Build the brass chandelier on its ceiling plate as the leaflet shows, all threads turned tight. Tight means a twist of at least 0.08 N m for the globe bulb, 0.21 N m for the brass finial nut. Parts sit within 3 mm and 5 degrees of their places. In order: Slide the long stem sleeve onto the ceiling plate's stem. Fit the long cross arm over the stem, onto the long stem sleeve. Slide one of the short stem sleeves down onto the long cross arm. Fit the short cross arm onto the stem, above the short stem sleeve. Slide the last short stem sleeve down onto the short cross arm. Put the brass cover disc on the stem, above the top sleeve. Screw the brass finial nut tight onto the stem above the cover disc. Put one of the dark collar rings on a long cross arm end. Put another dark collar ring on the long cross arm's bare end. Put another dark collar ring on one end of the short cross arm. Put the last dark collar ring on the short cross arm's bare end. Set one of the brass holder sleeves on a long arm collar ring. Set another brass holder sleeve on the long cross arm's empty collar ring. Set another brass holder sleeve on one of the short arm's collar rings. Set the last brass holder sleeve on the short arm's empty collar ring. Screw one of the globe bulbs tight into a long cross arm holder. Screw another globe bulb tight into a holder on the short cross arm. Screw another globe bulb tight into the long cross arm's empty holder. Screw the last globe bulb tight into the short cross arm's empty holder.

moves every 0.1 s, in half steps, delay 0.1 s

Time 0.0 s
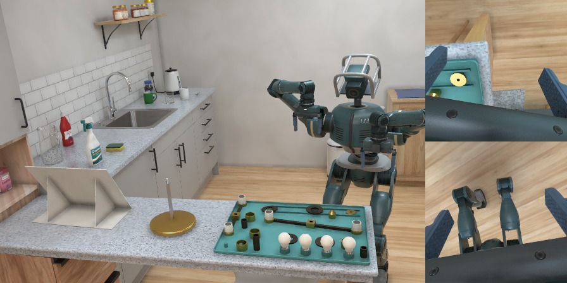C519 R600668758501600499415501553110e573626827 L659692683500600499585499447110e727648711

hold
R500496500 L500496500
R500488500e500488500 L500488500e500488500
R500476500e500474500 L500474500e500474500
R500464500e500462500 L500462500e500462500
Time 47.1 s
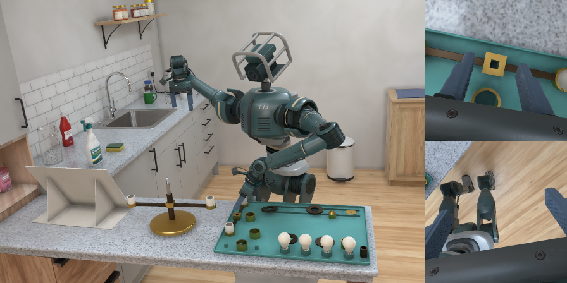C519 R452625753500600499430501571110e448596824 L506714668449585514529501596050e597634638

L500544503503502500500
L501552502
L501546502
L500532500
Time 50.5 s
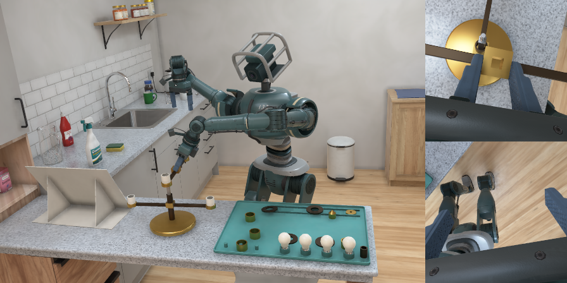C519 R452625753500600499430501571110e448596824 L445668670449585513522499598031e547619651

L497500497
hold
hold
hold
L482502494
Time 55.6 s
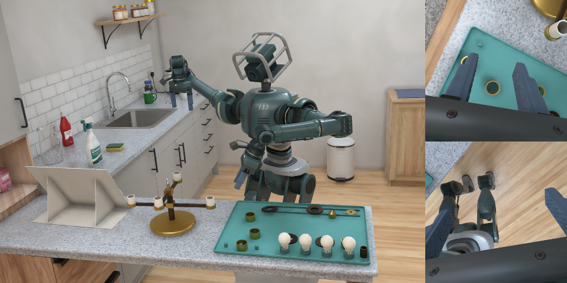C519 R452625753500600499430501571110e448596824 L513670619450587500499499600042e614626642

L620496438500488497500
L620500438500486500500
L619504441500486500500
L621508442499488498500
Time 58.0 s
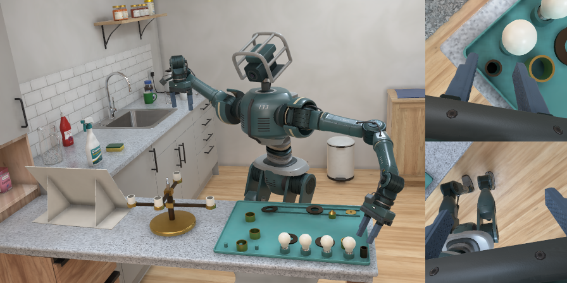C519 R452625753500600499430501571110e448596824 L612714585453587483465500594042e647643665

L497546500500474500500
L498556501500480500500e495490491
L500552500500492500500e483486480
L499538498e482488478
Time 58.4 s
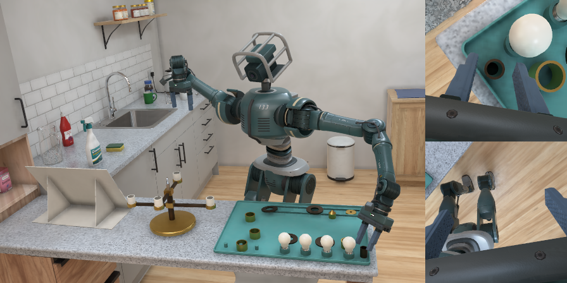C519 R452625753500600499430501571110e448596824 L612724585455587477454500589042e646642663

L499520498
L500508500
hold
hold
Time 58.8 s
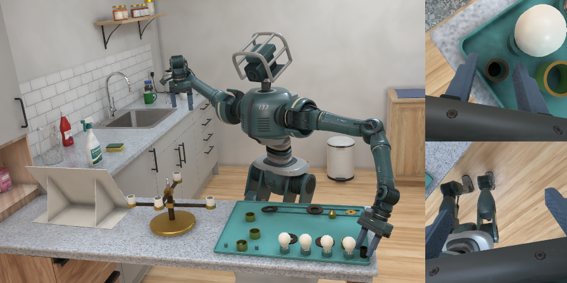C519 R452625753500600499430501571110e448596824 L612727585456587477454500589042e644641662

L500500500500500500471
hold
hold
hold
hold
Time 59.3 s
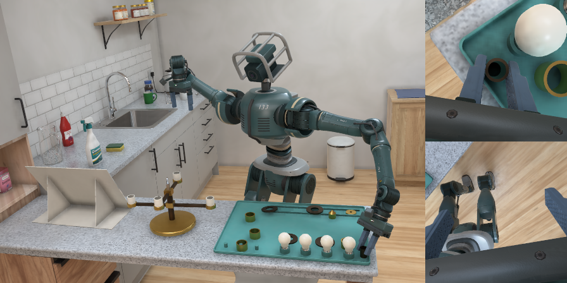C519 R452625753500600499430501571110e448596824 L612727585455587477454500589024e644641662

hold
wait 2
L502474499
L504442499
L506406501
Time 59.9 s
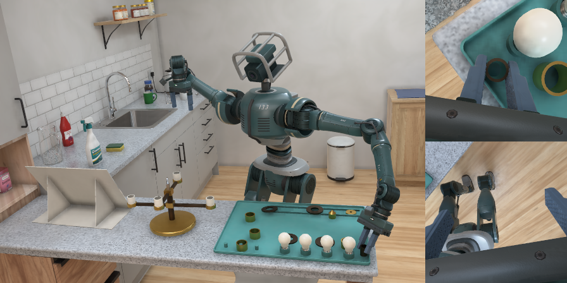C519 R452625753500600499430501571110e448596824 L612721584456587477454500589023e646641664

L497388505
L464394519
L425412535500502500500
L399430547
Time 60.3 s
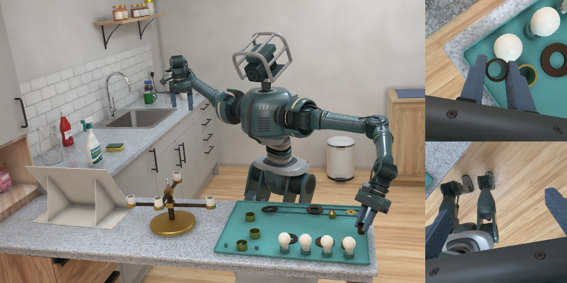C519 R452625753500600499430501571110e448596824 L605700588456587476454501589023e652640671

L389442550503504500500
L385452553
L384456554501504502500
L384460554
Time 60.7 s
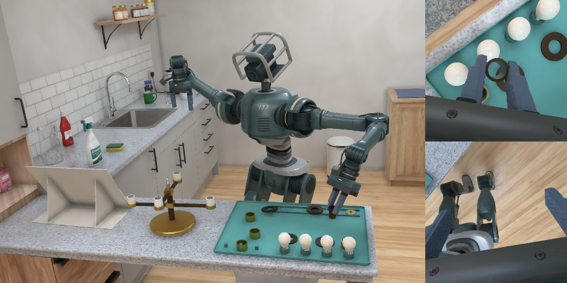C519 R452625753500600499430501571110e448596824 L582689599456587478456500590023e651638671

L382462555500502500500
L382464555500502500500
L382466555501504502500
L381468554501504502500
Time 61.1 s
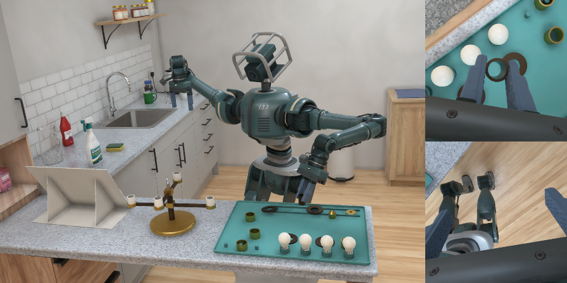C519 R452625753500600499430501571110e448596824 L557681610455587478457501590023e645637662

L381470554
L380470555500504500500
Re500500500 L381472557e415490438
L381474557501504502500e407480444
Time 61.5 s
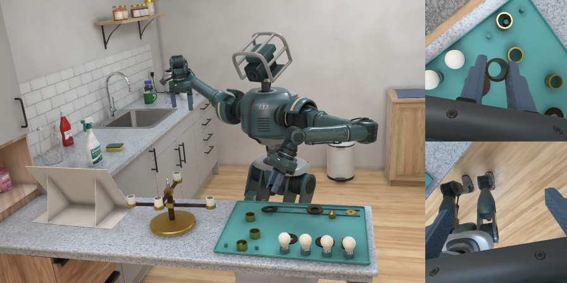C519 R452625753500600499430501571110e448596824 L531675622455587480459500591023e629637649

L382474555e398480449
L381478557500502500500
L380480555500504500500
L380482555
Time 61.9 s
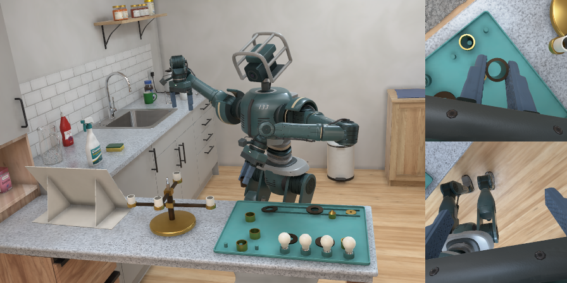C519 R452625753500600499430501571110e448596824 L506670633454587481461500592023e605633639

L380482555
L379484558498502501500e372480496
L378486556498504501500e374478508
L380490555e376480519
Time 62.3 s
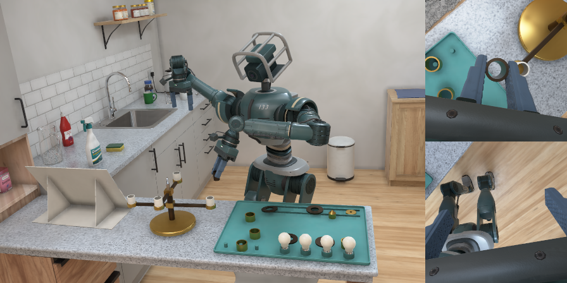C519 R452625753500600499430501571110e448596824 L480667645453587481463500593023e578629638

L380494555501504502500
L380496555
L380500555
L382506555498502501500
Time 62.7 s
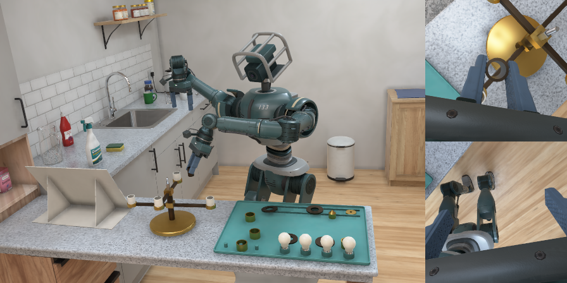C519 R452625753500600499430501571110e448596824 L455666656453587483465500594023e552627646

L390510552
L417512537
L447510523
L472506510
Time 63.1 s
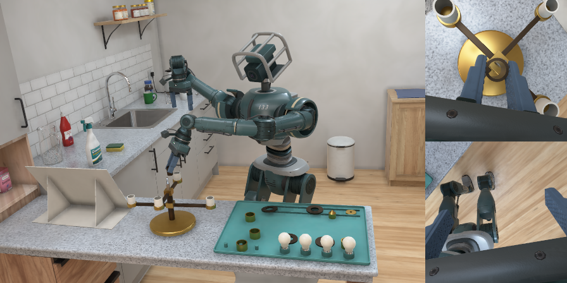C519 R452625753500600499430501571110e448596824 L437668665453586482465500594023e535628658

L487502503
hold
hold
hold
L500510503
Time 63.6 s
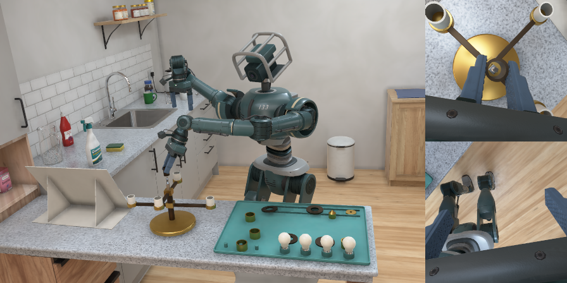C519 R452625753500600499430501571110e448596824 L435668666453586482465500594023e534628659

L499522508
L498530507
L500532503
L500534500
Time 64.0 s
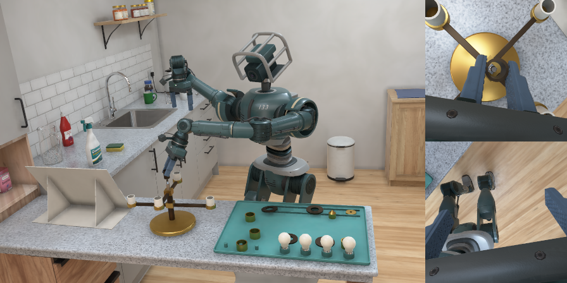C519 R452625753500600499430501571110e448596824 L435674667453586482466500594023e534631659

L500532500
L500526500
L503522500
hold
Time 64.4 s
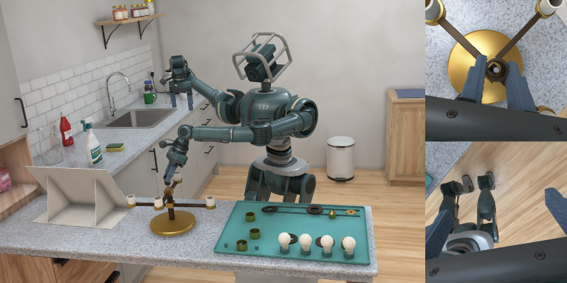C519 R452625753500600499430501571110e448596824 L435680667453586482466500594023e534634659

L500504500
hold
hold
L500512500
L500522500
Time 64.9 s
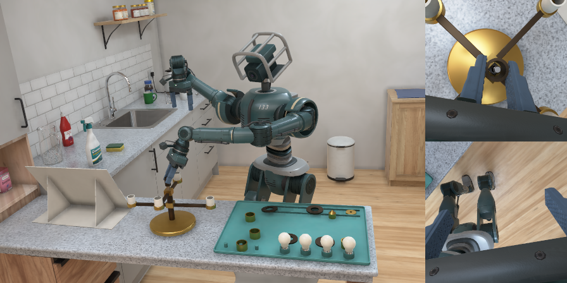C519 R452625753500600499430501571110e448596824 L435680667452586482466500594023e534634659

L500526500
L500518500
L500510500
hold
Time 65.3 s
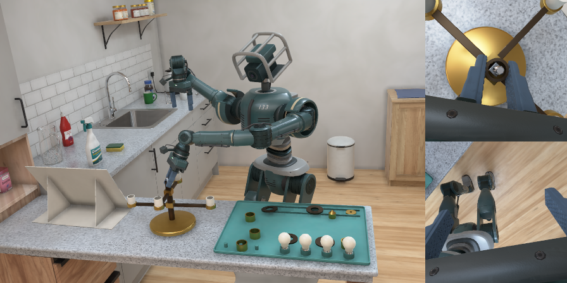C519 R452625753500600499430501571110e448596824 L435685667452586482466500594023e534636658

hold
L500502500502500499516
hold
hold
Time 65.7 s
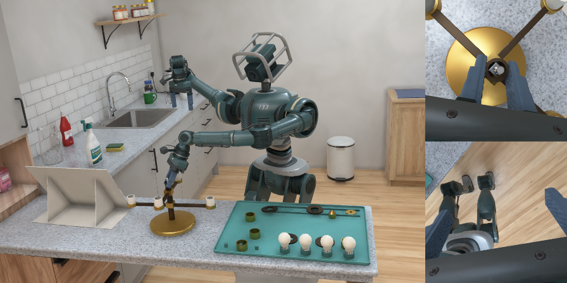C519 R452625753500600499430501571110e448596824 L435685667453586483466500594032e534637659

hold
L508488504
L522466508500502500500
L552456507497508497500
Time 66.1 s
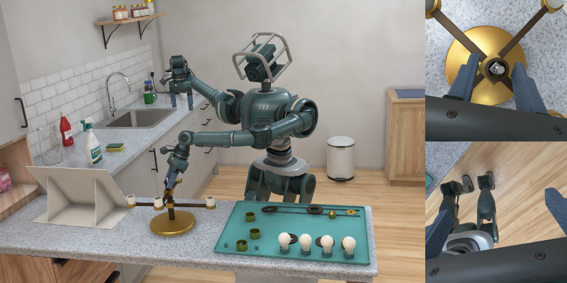C519 R452625753500600499430501571110e448596824 L436684667453586483466500594039e535635657

L592466505496516493500
L621488502495524488500
L634508499496530485500
L635522498496536483521e603496449
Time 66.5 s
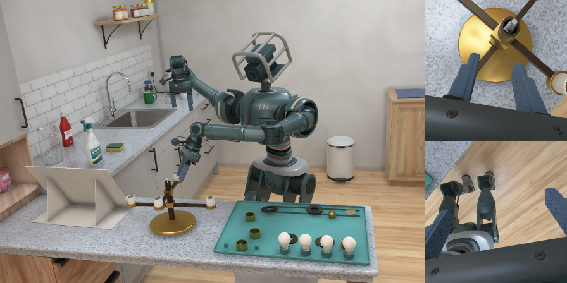C519 R452625753500600499430501571110e448596824 L456678668455588486478504598039e552632646

L637530496496540483500
L636534495496544483500
L636538495498548481500
L636538495499550483500
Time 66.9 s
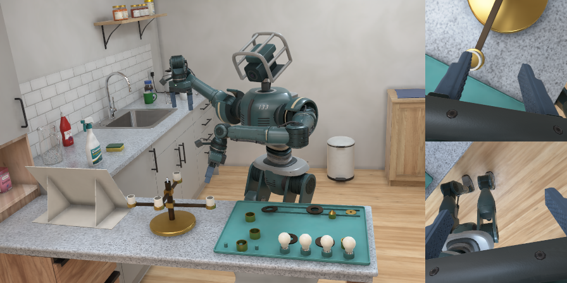C519 R452625753500600499430501571110e448596824 L484684668463593495508508599060e575633638

L636538495499552483500
L636538495502554483500
L634540496503556485500
L634540496505558488500
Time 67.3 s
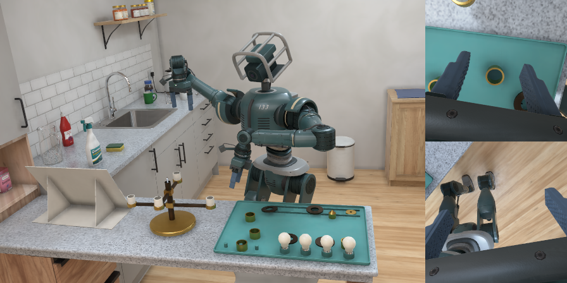C519 R452625753501600499430501571110e448596824 L512692667474596507545506589060e599637638

L637538496507560489500
L637538496508560491500
L636538495511558494500
L636538495512558495500
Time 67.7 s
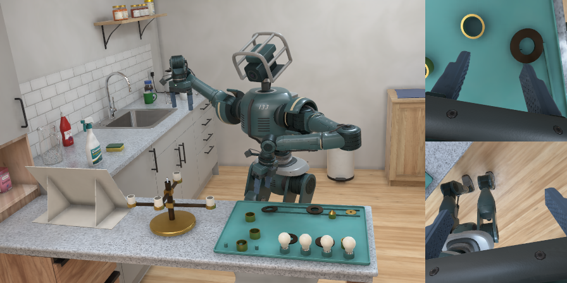C519 R452625753500600499430501571110e448596824 L540699666486597519578498562060e624639646

L636536495513556497500
L634534496514554499500
L634534493514552499500
L634532493514550501500e568492571
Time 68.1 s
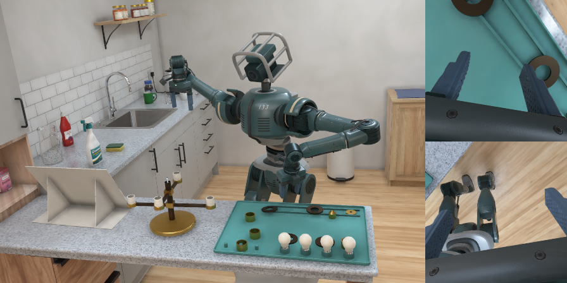C519 R452625753500600499430501571110e448596824 L568707665498595532596493527060e643638661

L636530492515548503500e561492571
L636528492517544504500e549490569
L636526492515540503500e543484565
L634524493514536504500
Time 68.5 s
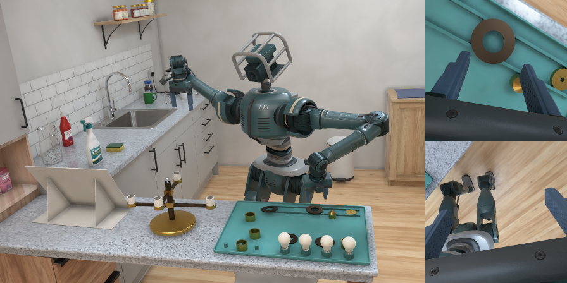C519 R452625753500600499430501571110e448596824 L596713664507591541600495493060e655636676

L629518493514532504500
L611514494510524502500
L579508495507516502500
L549504496503510500500
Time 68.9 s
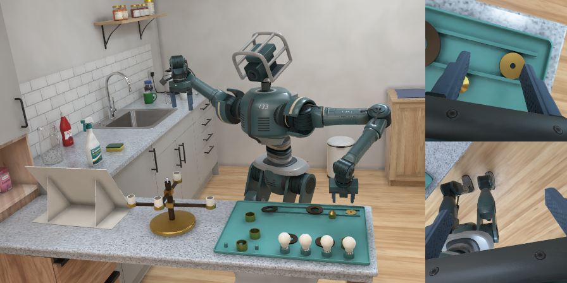C519 R452625753500600499430501571110e448596824 L621716663514587547596500473060e659632685

L524502498
L509500498
L502500499
hold
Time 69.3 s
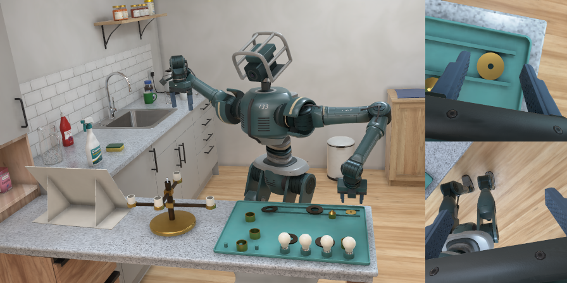C519 R452625753500600499430501571110e448596824 L626717662515587547595500470060e659631686

hold
L499524506e498512494
L499546508
L499554508
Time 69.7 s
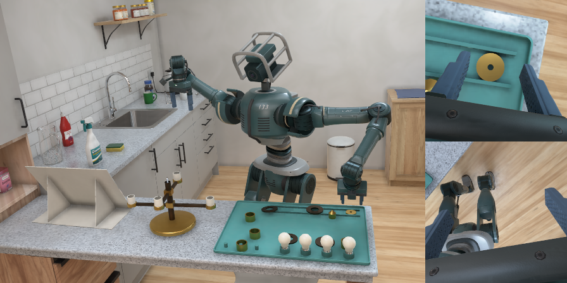C519 R452625753500600499430501571110e448596824 L626721664515587548595500470060e659633684

L499548506
L500536503500500500500
L500522500
hold
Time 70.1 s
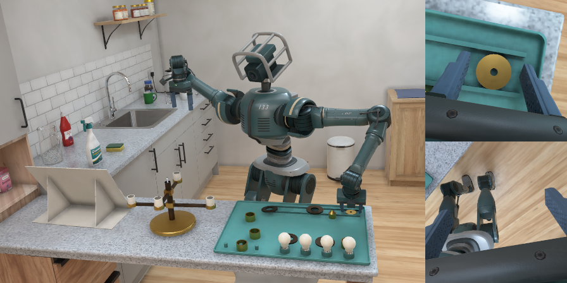C519 R452625753500600499430501571110e448596824 L626729664515586548595500470060e657634680

hold
L498500501500500500471
hold
hold
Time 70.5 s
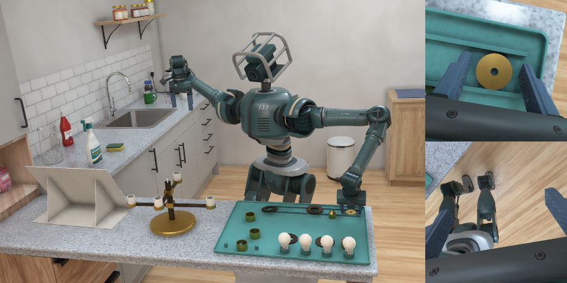C519 R452625753500600499430501571110e448596824 L625729664516586548595500470049e657634680

L500500500
hold
hold
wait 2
L493474501500498500500
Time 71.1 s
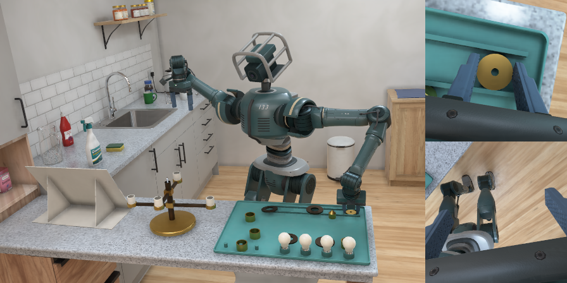C519 R452625753500600499430501571110e448596824 L625729664515586548595500470040e657634680

L478448502500494500500
L444430504500484500500e507498515
L410428507500476500500e500510500
L386432506500470500500e491514479
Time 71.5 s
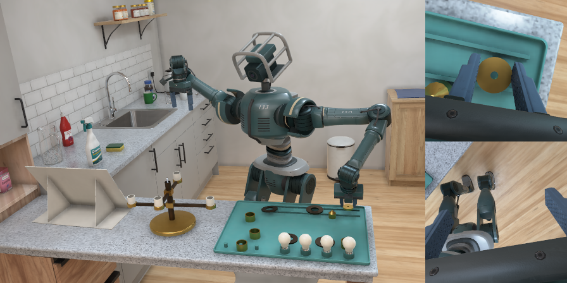C519 R452625753500600499430501571110e448595824 L617718665511587549597500477038e658633682

L378438509503468500492e485514466
L373442509503464500500e478514454
L370448509500460500500e469514450
L369452507500456500500
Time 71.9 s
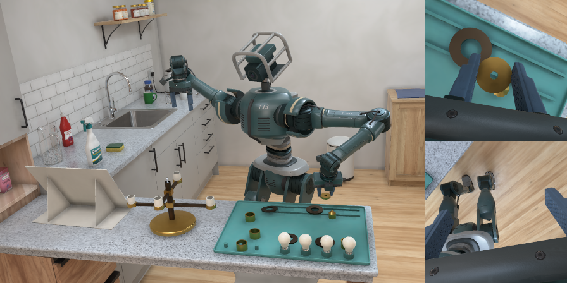C519 R452625753500600499430501571110e448596824 L592706666500587550600499502038e653637673

L367456508501454502500
L366456507501452502500
L366458507500450500500
L364460505500448500500
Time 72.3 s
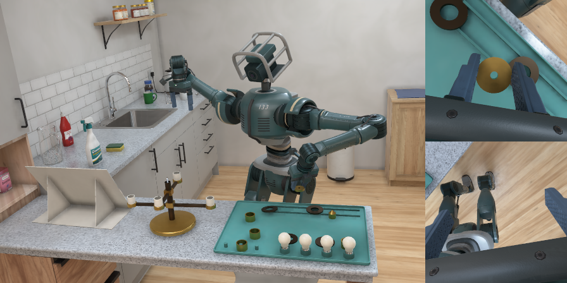C519 R452625753500600499430501571110e448596824 L564696668484587547594499534038e643638660

L363462504500446500500
L363462504498446501500
L363462504498446501500
Re500500500 L363464504500446503500e397484444
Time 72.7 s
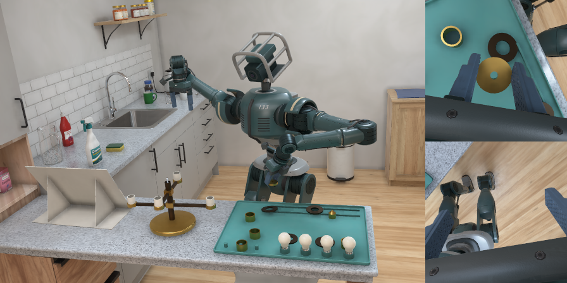C519 R452625753500600499430501571110e448596824 L536688669468587537574499567038e626638647

L364466501501448502500
L364466501500448500500
L362468502498448501500
L363470504498450501500
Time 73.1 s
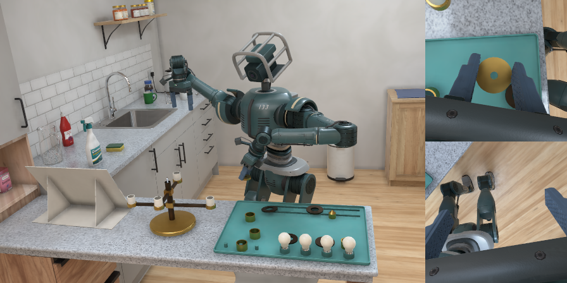C519 R452625753500600499430501571110e448596824 L508681669457587523544498590038e601633638

L365472502498452501500
L365474502500454500500e364462508
L365476502500458500500e364468521
L364476501498460501500e367470534
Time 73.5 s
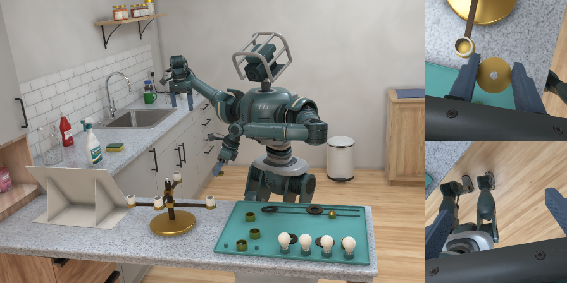C519 R452625753500600499430501571110e448596824 L480675670453588507512498599038e572627639

L365480502498462501500e368478547
L368482503498466501500
L376488504498472501500
L404492503498480501500
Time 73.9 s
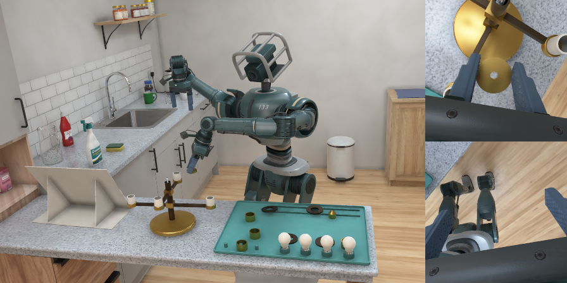C519 R452625753500600499430501571110e448596824 L452671671453588495487498599038e546623650

L437496502498488501500
L465498498
L483502496498498501500
L495502497
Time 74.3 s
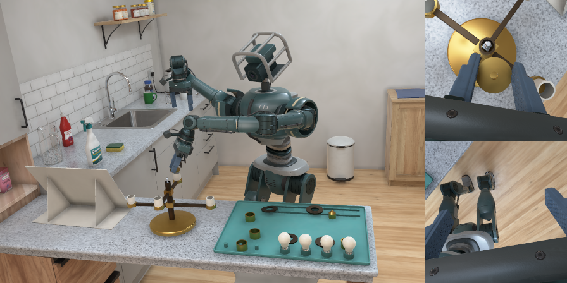C519 R452625753500600499430501571110e448596824 L441670671453588491479499598038e538623656

hold
hold
L497500500
L495500497
L491502495
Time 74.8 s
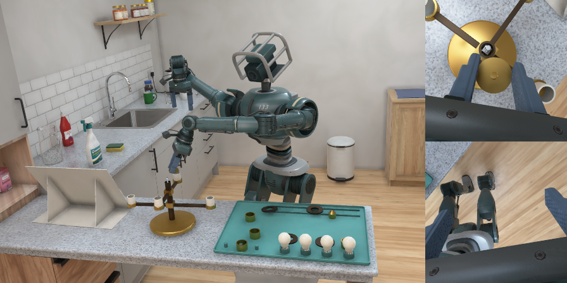C519 R452625753500600499430501571110e448596824 L440670671453588490479499598038e538624656

L489502493
L489502493497500500500
L489502493
L491502495
